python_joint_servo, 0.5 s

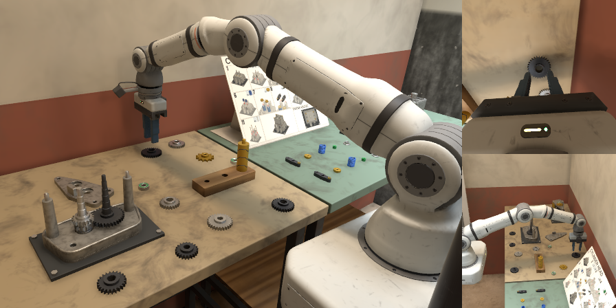R joints -11 66 46 0 69 99, 784 146 58, 0 0 -100, 100 5 0, 34. Torso joints 499. Base. Camera -183 575 496, 73 -54 -42, -58 -81 6
arm.servo_j([-0.199, 1.145, 0.797, 0.002, 1.201, 1.722])
arm.gripper.move(0.034)
torso.move(0.499)
base.move(0.000, 0.000, 0.000)

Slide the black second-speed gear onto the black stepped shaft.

arm.servo_j([-0.199, 1.153, 0.796, 0.002, 1.194, 1.722])
